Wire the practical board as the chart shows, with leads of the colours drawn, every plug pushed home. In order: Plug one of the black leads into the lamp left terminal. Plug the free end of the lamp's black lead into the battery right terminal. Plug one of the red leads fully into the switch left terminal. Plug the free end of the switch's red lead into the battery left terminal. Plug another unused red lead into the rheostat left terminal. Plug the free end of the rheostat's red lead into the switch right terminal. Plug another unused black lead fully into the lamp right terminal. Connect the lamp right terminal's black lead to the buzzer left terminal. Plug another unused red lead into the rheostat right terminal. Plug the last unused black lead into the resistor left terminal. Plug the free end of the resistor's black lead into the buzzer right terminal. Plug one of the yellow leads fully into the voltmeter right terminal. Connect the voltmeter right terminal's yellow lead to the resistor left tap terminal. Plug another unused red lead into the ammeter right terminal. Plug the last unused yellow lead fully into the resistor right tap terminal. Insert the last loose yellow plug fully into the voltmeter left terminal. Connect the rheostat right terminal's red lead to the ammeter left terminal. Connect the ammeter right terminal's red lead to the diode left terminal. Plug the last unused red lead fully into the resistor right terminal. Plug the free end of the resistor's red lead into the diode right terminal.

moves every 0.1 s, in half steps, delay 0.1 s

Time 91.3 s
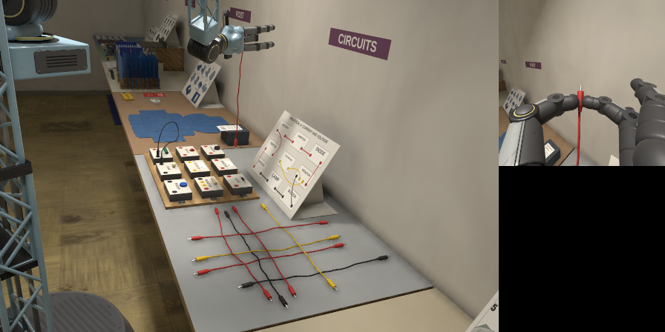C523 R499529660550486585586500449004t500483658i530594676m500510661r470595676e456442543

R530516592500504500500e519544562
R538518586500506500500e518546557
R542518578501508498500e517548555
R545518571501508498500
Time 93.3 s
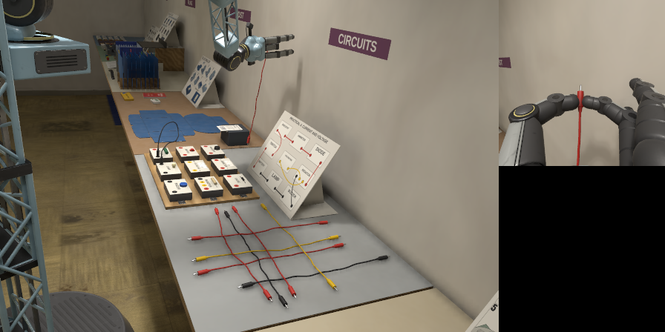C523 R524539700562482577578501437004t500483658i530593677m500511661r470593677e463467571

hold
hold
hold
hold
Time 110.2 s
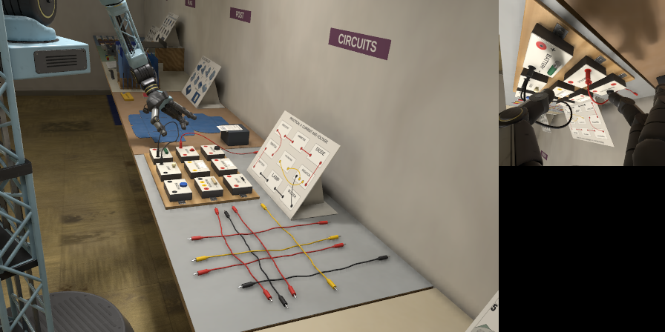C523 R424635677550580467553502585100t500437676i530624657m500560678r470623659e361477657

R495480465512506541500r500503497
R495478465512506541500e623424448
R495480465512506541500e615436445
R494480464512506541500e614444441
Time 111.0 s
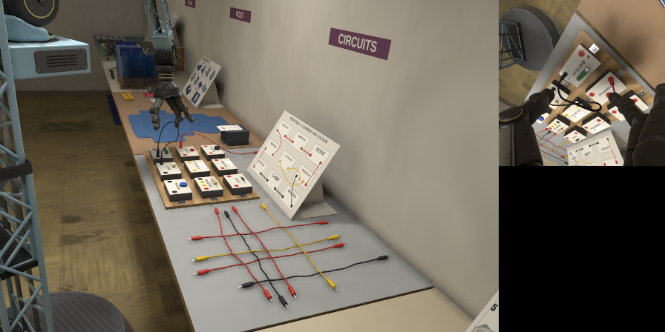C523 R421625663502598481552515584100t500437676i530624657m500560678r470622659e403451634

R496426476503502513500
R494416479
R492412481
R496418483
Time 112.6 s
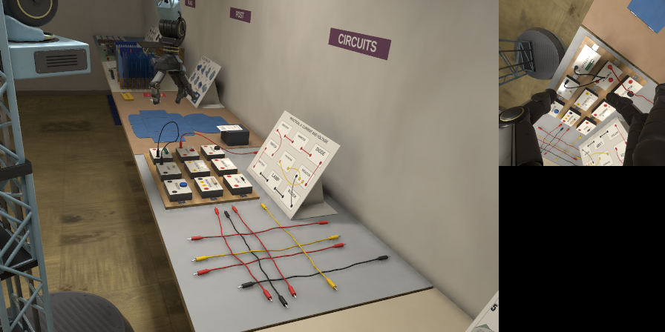C523 R426601659497600491566509574085t500445676i530624657m500552678r470621660e407430616

R576548534528552492500t500506500m500489491
R583552538529554490500t500506497m500489487
R584552536529554490500t500508491m500490485
R585552539530556489500t500510487m500490490
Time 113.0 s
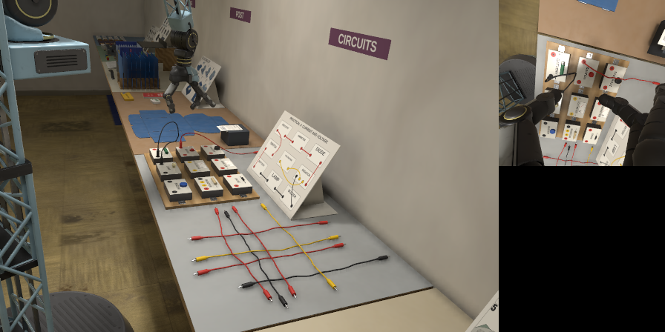C523 R442611667503599510589493544061t500453673i530624657m500537665r470621660e415439617

R585554542529556487500t500511485m500490495
R586556540529554487500t500511489m500489499
R586558543530552486500m500495500
R589558543530552486500t500505498m500495500
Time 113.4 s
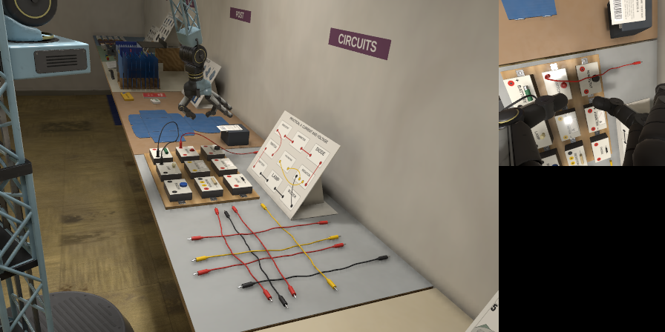C523 R461623677518595525598481504036t500467658i530624657m500526660r470621660e421451622

R589558543530552486500t500504500m500496500
R588558544530552483500t500504501
R586558543531552481500t500504501m500498500
R585558544531550481500t500506501e498598540
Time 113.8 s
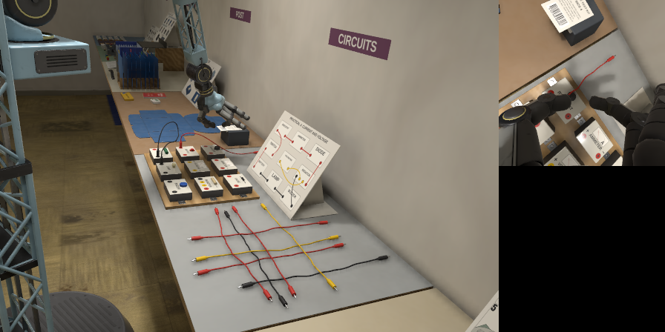C523 R480635686538586533589475463028t500471658i530624657m500522660r470621660e424469629

R585556544531548481500t500503499i500499501m500495498r500503497e498604537
R585554544534546481500t500501500i500501500m500500499r500504496e494610536
R582552542534544481500e492614532
R572556539531538481500t500502501m500502501e494618523
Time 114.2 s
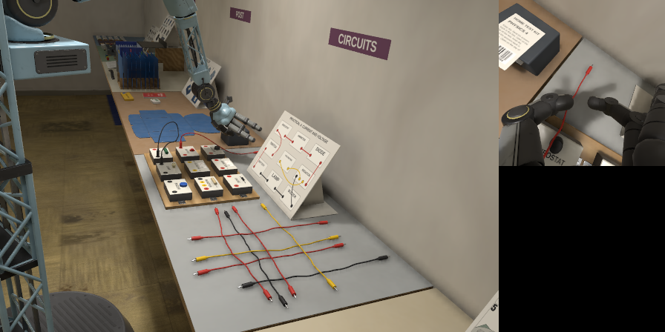C523 R499646695558573535569478431024t500474658i530625656m500521659r470620661e424491636

R563558534527532483500t500502500m500501501
R546556523520524485500
R528548516515516489500
R512536507508508494500
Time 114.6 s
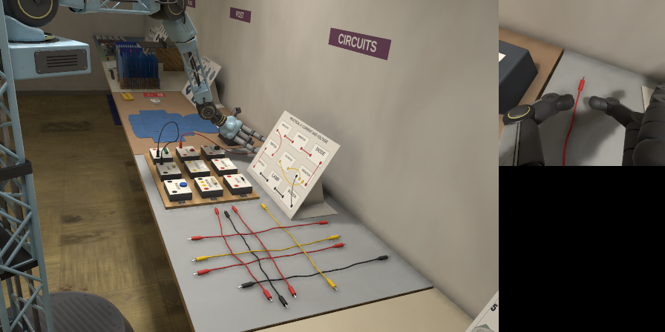C523 R509657701571562533553484417023t500476658i530624658m500522660r470620661e423512638

R505524504
hold
hold
hold
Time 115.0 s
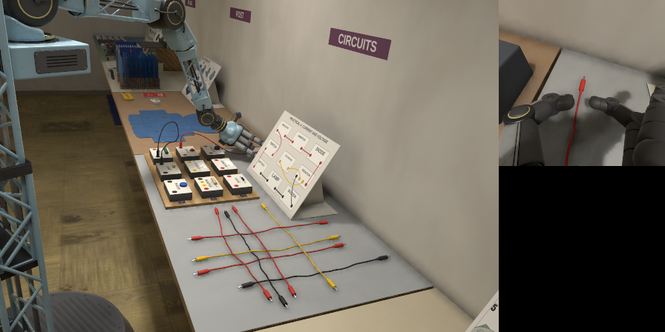C523 R510660701572561533552485416023t500476658i530624658m500522660r470620661e423516638

hold
R506504502
R513508506
R522512511500498500500
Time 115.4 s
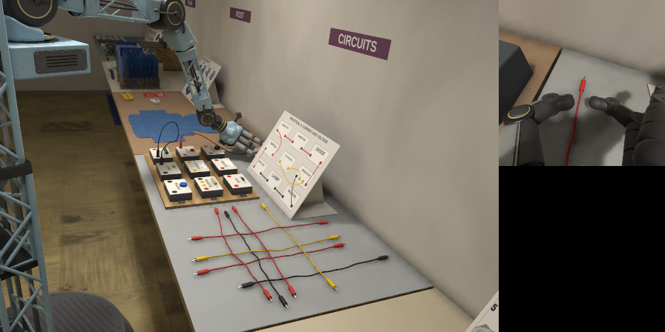C523 R511661702572561533552485416023t500476658i530624658m500522660r470620661e423518638

R531516515500496500500
R534518515
R531522513502496501500
R522522511
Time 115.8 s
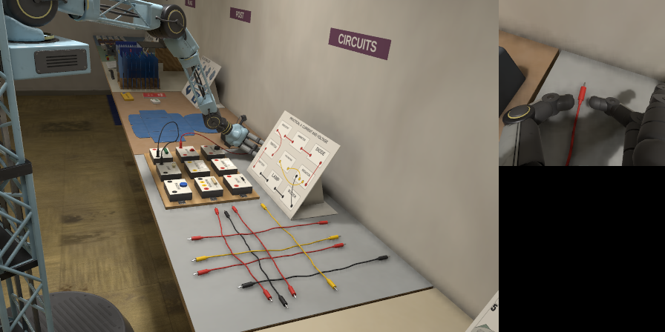C523 R518664705571561535554485417023t500476658i530624658m500522660r470620661e424526635

R513522506
R506516505r500502498
R502518501r500503497
Rt500499501r500503497
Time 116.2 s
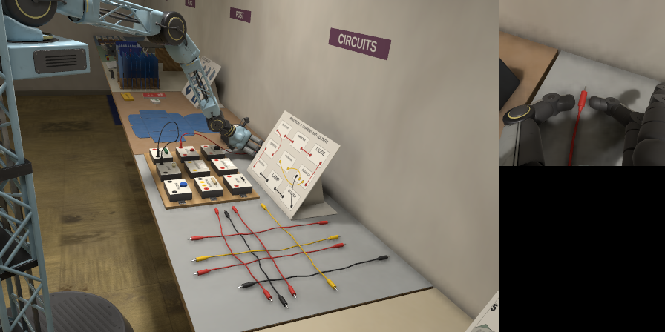C523 R520666706571561536554486417022t500477657i530624658m500522660r470622660e425530634

Rt500498502r500504497
Rr500504496
Rr500504496
Rt500497503r500503496
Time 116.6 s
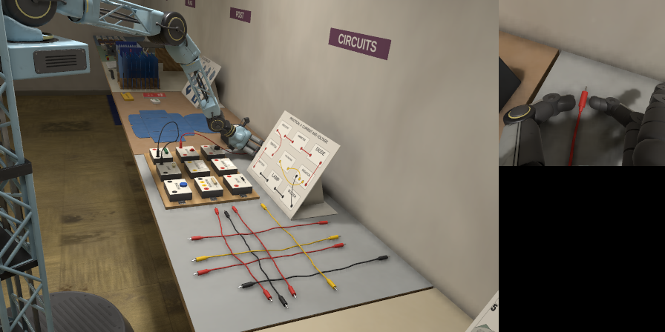C523 R520666706570561536555486417021t500478656i530624658m500522660r470625656e425530634

R504516493t500496503r500502498
R506516489r500500499
Rt500496504r500499501
R505516491r500498502
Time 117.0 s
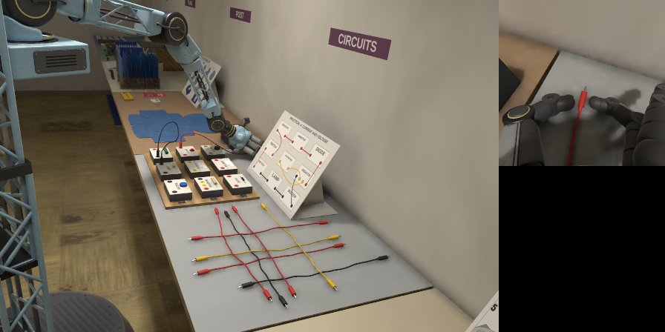C523 R520666706570561537555487417023t500476657i530624658m500522660r470626655e426529633

Rt500497504r500499502
Rt500497504
Rt500500503m500498500
Rt500504501m500495500
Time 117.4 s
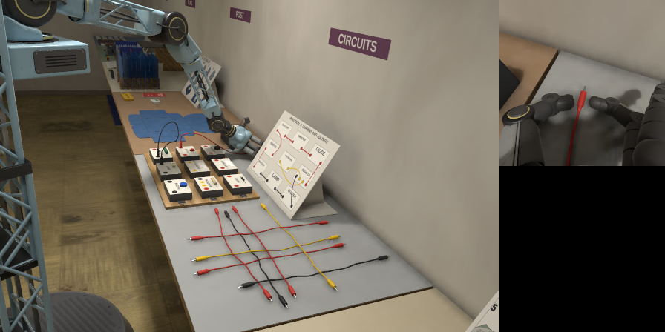C523 R520666705570561537555487417023t500476657i530624658m500522660r470626656e426529633

Rm500495500
R504518493497500497500t500504501m500495500
Rt500503501m500495500
R502516491t500503501m500495500
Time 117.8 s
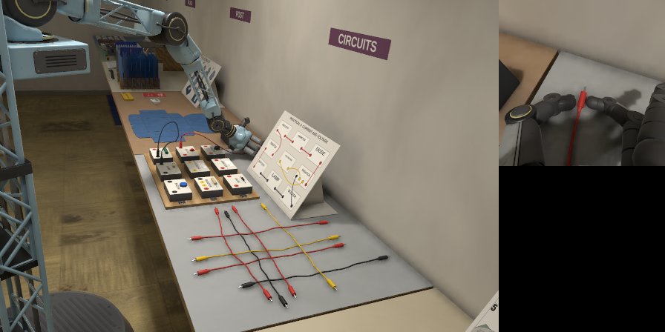C523 R520666706570561537555487417014t500479657i530624658m500516660r470626656e426530633

Rt500503501m500495500
Rt500504501m500495500
Rm500495500
Rt500504501m500495500
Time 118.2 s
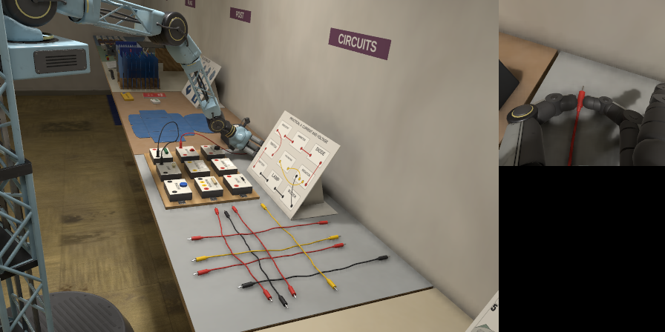C523 R520666705571561537555486417006t500482658i530624658m500511661r470625656e426530633

Rt500504498i500499501m500491495r500498502
Rt500510494i500496504m500483487r500494505
Rt500514491i500492507m500475481r500491508
Ri500491507
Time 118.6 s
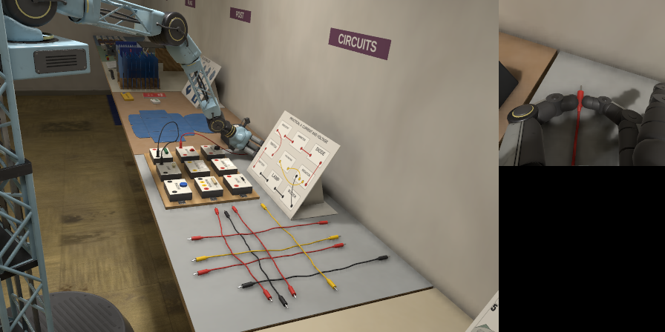C523 R520666705571561536554486417005t500482657i530620661m500510661r470623658e426530634

Rt500516491i500492506m500474481
Ri500492506r500491507
Ri500492505r500490508
hold
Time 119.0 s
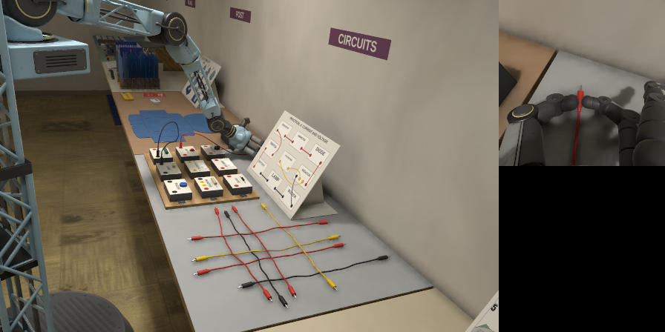C523 R520666705571561535554485417004t500482657i530610669m500510661r470621660e425530634

R500508497r500492506
R497496497498498499500i500494503r500491507
R491470498494498498500i500493504
R482438500490496497500i500493504m500473480r500492506e475430531
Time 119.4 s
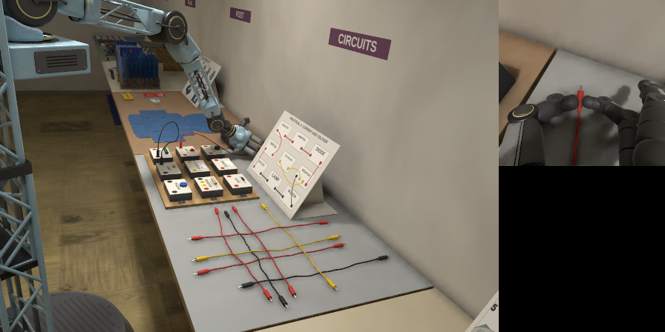C523 R520664704571561534554482418004t500483657i530602673m500510661r470614666e425526635

R469408500479496493500i500495503r500492505e448402548
R459396497471494491500e424392557
R453398497465494492500r500494504e408404559
R450410495462494492500r500494504e396420554
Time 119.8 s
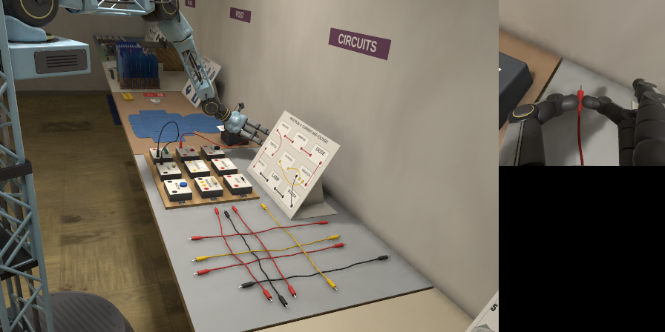C523 R512645704573563527557465426004t500483657i530598676m500510661r470606671e412505645

R449422496461494491500e401438545
R449440496461494491500i500500499m500473479r500498501
R448456494461494494500
R448464494461494494500
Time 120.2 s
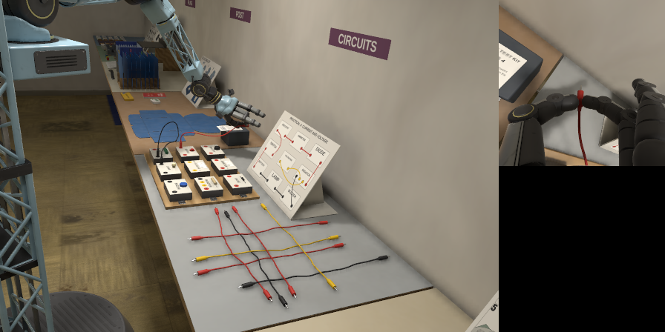C523 R501632703575564514559444441004t500483657i530597675m500510661r470602674e395494652

R443470494458492494500i500498501r500499500e491462498
R431482492453490495500e512466489
R424486492449490496500e524476486
R414494488442486498500t500516491r500497501e523488488
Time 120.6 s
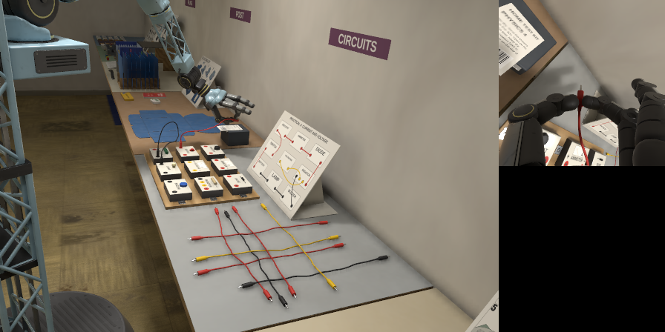C523 R488627702577563499560427467004t500483658i530595676m500510661r470601674e396487651

R401496491435482501500
R390498489431480505500r500496502
R383500491431478508500r500496502
R382500489433474512500
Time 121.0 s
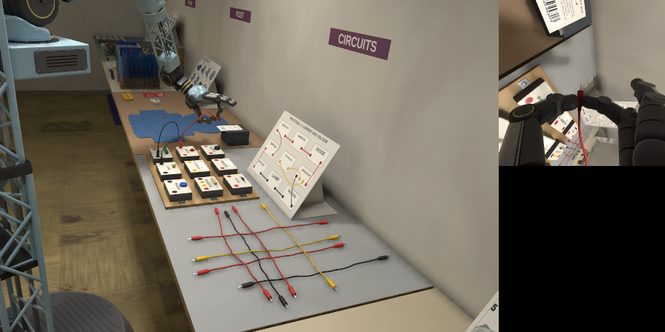C523 R466626700577561482563424513004t500483658i530595676m500510661r470597676e392488652

R379500486435472516500
R379500483439472520500
R379500480444470524500
R386498468450466526500e477474502
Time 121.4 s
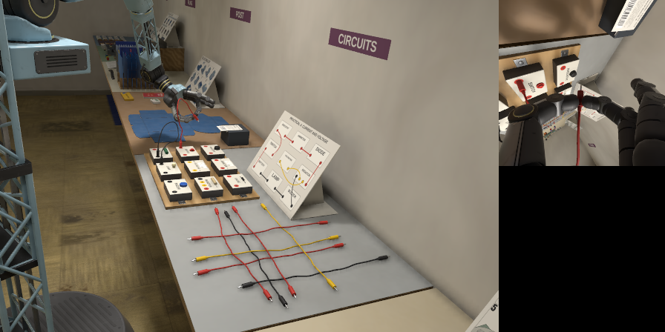C523 R441627696574561472564447556004t500483658i530595676m500510661r470595676e386487654

R393498453453464529500e478460498
R402502437457464530500
R410508423462462531500
R421518417467462530500
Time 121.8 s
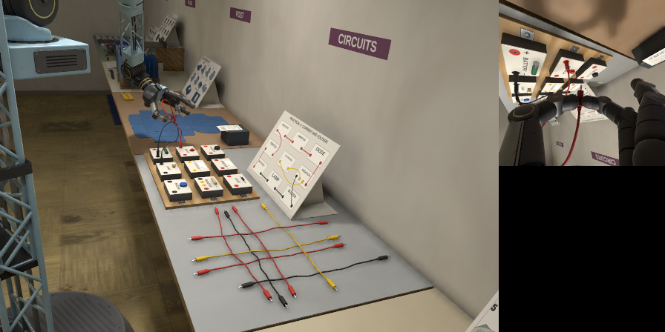C523 R420628685569567473551481584004t500483658i530595676m500510661r470595676e383478653

R429526416473462530500
R439542429478468526500e505494497
R456558446483476520500
R473566467490486512500
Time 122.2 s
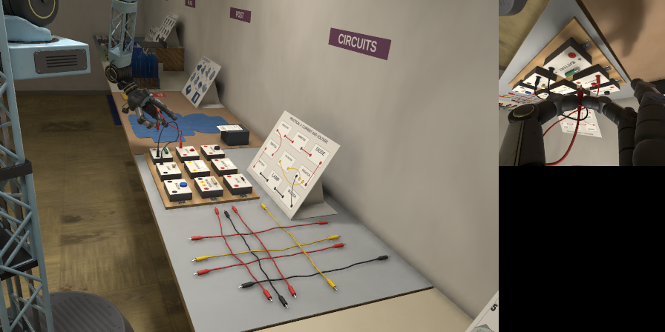C523 R407637671562575478531503595004t500483658i530595676m500510661r470595676e383477653

R487564484495494506500
R495550493499498502500t500515491i500499500m500474479r500499500
R498532496t500511494i500497501m500478484r500497501
R500514500t500508496m500483488r500497501
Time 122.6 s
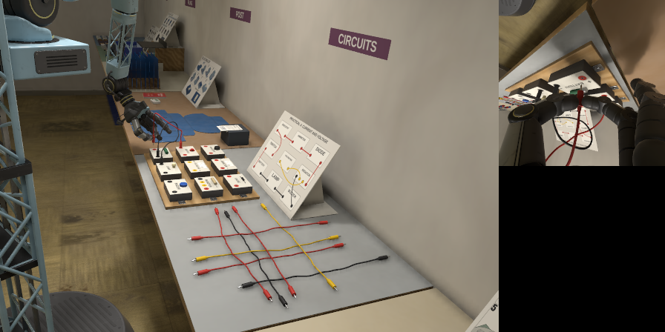C523 R405647668562576478528505596004t500483658i530593677m500510661r470594677e383486655

Rt500507497m500485490r500499500
Ri500501500
Rr500502499
hold
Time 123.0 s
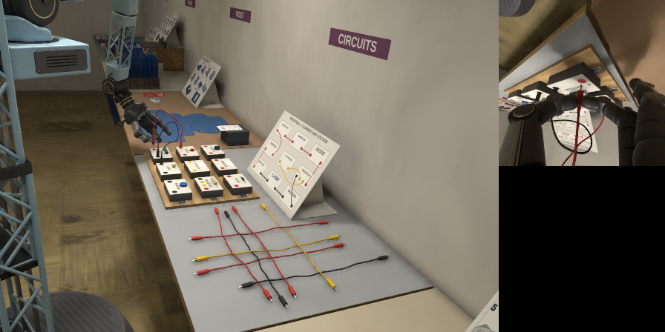C523 R405648668561576478528505596004t500482659i530593677m500509661r470593677e383486655

hold
hold
hold
hold
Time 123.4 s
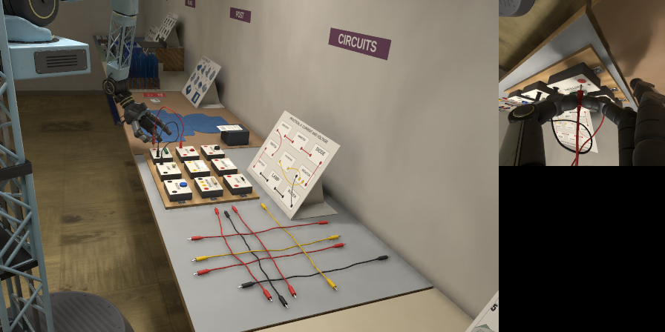C523 R405648668561576478528505596004t500482659i530594677m500509661r470594676e383486655

hold
hold
hold
hold
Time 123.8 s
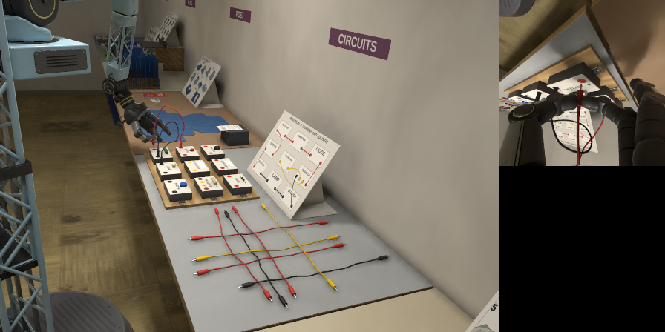C523 R405648668561576478528505596004t500482659i530594677m500509661r470594676e383486655

hold
hold
hold
hold
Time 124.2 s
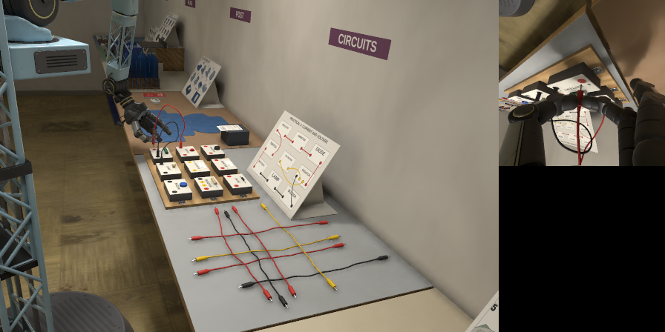C523 R405648668561576478528505596004t500482659i530594677m500509661r470594676e383486655

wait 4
R503506500500500497500
R506510499498500493500
R504512498
R503508500
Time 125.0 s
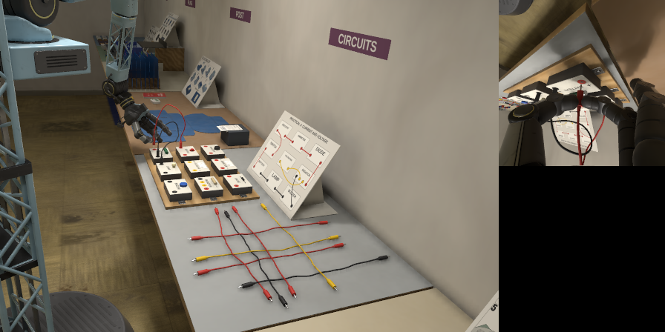C523 R406649668564574477528505596004t500482659i530594677m500509661r470594676e382489656

hold
hold
hold
hold
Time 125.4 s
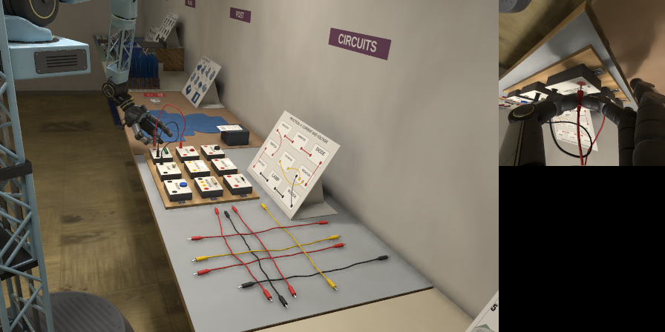C523 R406650668564574477528505596004t500482659i530594677m500509661r470594676e382489656

hold
hold
hold
hold
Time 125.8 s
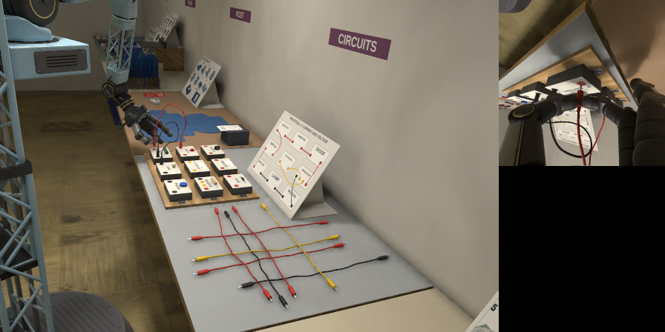C523 R406650668564574477528505596004t500482659i530594677m500509661r470594676e382489656

hold
hold
hold
hold
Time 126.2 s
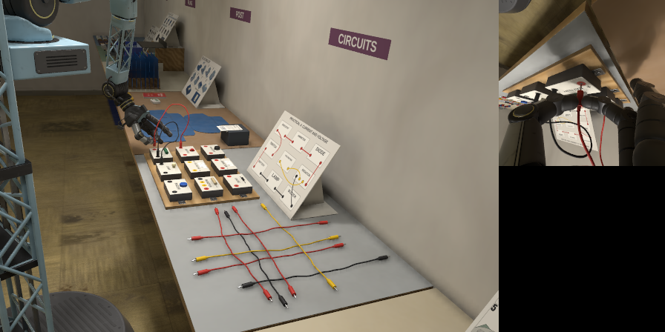C523 R406650668564574477528505596004t500482659i530594677m500509661r470594676e382489656

R500506500
R498512499
R498514499
R500510500t500509495i500501499r500501500
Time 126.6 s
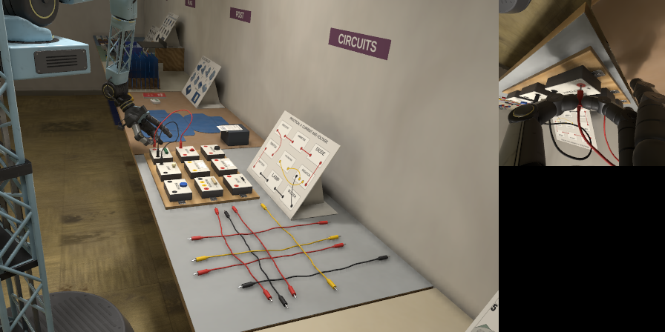C523 R406652668564574477528505596004t500482659i530594677m500509661r470594676e382491656

Rt500510494m500483488
Rt500512493m500481487
Rt500514492m500479485
Rt500515491m500476483
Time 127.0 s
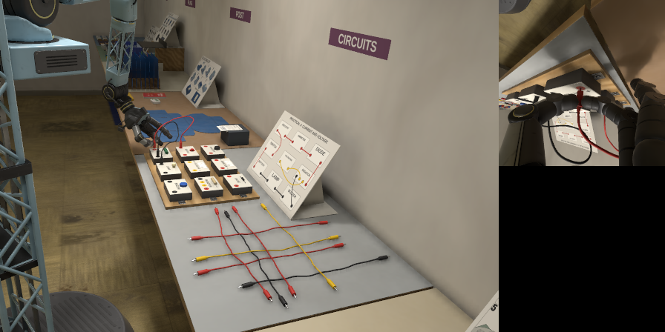C523 R406652668564574477528505596004t500482659i530594676m500509661r470595676e382492656

Rt500514491i500499500m500478484r500499500
Rt500511493i500497502m500483488r500496501
R498502499t500508495i500498501m500487491r500497501
R500506500r500499500
R501510498t500509495i500501500m500486491r500502500
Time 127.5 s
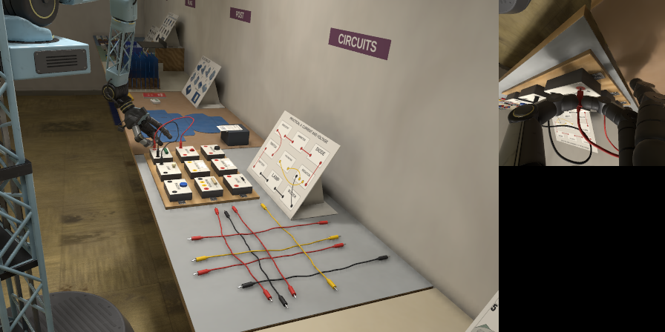C523 R406653668564574477528505596004t500482659i530592677m500509660r470592677e382492656

R501514498t500510494i500502499m500483489r500502499
R501518498t500512493m500481487
R501518498t500514492m500479486
R501514498t500516490m500477484r500501500
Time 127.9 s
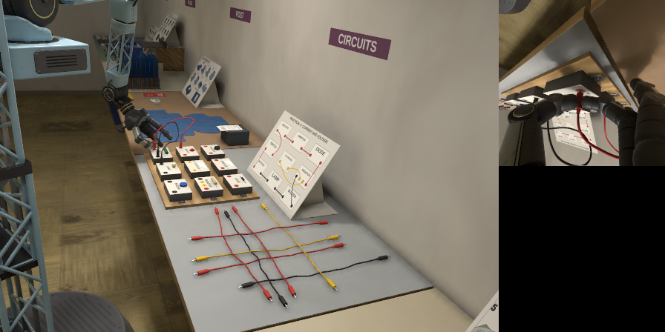C523 R406654668564573477528505596004t500482659i530594677m500509660r470593676e382494657

R501512498t500517489m500475483
hold
hold
Rm500476484
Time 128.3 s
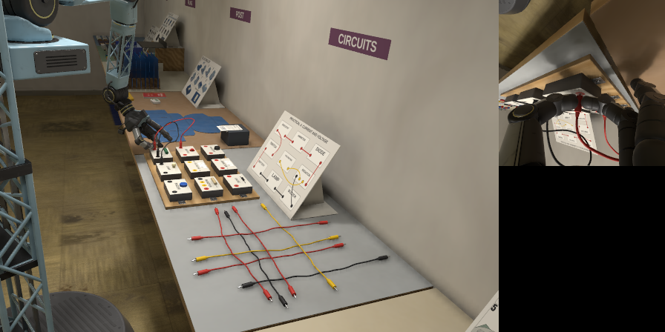C523 R406655668564574477528505596004t500482659i530594676m500509659r470595676e382495657

hold
hold
Rt500512493m500484491
Rt500503498m500496498
Rt500499500m500500501
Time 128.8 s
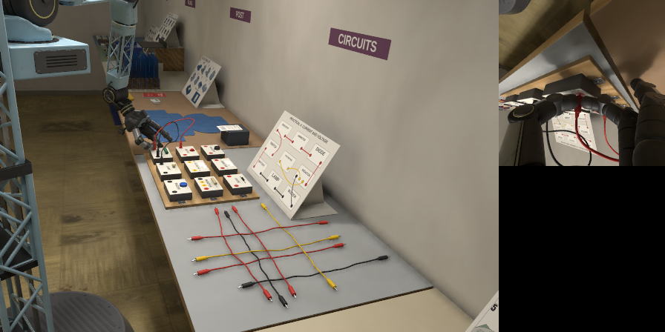C523 R406656668564574477528505596004t500482659i530594676m500508659r470594677e382495657

Rm500501500
Rt500498501m500501500
Rt500498500m500501499
Rt500495500m500504499
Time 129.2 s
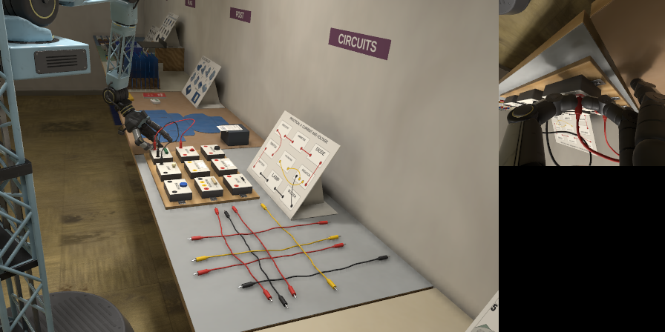C523 R406656668564574477528505596006t500480659i530594676m500510659r470594677e382495657

Rt500495500m500504500
Rt500498500i500510495m500506501r500510495
Rt500502500i500519489r500517491
Rt500504499i500520489r500517490
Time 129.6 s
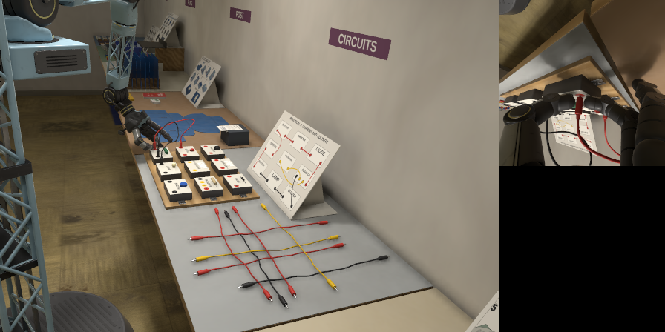C523 R406656668564574477528505596015t500477659i530603672m500515660r470603673e382495657

Ri500519487r500516489
Ri500512491r500514489
Ri500508493r500511491
Ri500505496r500507494
